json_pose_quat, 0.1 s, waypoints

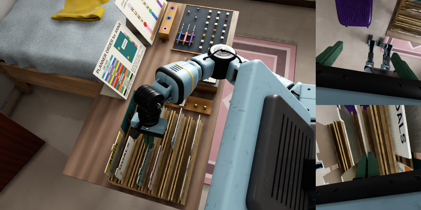R 538 -85 159, -2 40 -92, 100 1 -1, 2. L 370 224 389, 0 0 -100, 0 -100 0, 110. Base. Camera 356 151 1036, 20 -40 -89, -95 -29 -9
{"right": {"position": [0.538, -0.085, 0.159], "rotation": [0.150, -0.690, -0.694, -0.139], "gripper": 0.002}, "left": {"position": [0.370, 0.224, 0.389], "rotation": [0.000, 1.000, 0.001, 0.000], "gripper": 0.110}, "base": [0.000, 0.000, 0.000]}

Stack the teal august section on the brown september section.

{"right": {"position": [0.538, -0.085, 0.201], "rotation": [0.149, -0.690, -0.694, -0.138], "gripper": 0.000}}
